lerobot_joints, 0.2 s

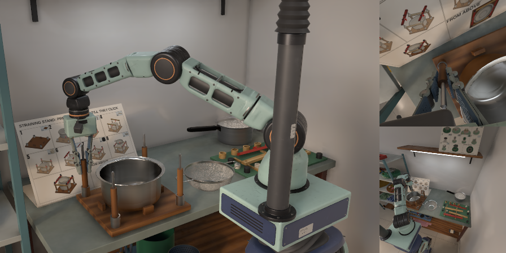R joints -37 59 -9 53 8 69 38, 586 359 980, 0 0 -100, -15 -99 0, 18. Torso joints 424. Base. Camera -656 798 1551, 77 -55 -32, -58 -82 1
{"j1.pos": -36.8, "j2.pos": 58.9, "j3.pos": -8.9, "j4.pos": 53.1, "j5.pos": 8.0, "j6.pos": 68.8, "j7.pos": 37.6, "grip.pos": 13, "t1.pos": 424.1, "forward.pos": 0.0, "left.pos": 0.0, "turn_left.pos": 0.0}

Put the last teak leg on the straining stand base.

{"j1.pos": -36.8, "j2.pos": 59.2, "j3.pos": -8.9, "j4.pos": 53.3, "j5.pos": 8.0, "j6.pos": 68.3, "j7.pos": 37.6, "grip.pos": 0, "t1.pos": 424.1, "forward.pos": 0.0, "left.pos": -0.3, "turn_left.pos": 0.0}
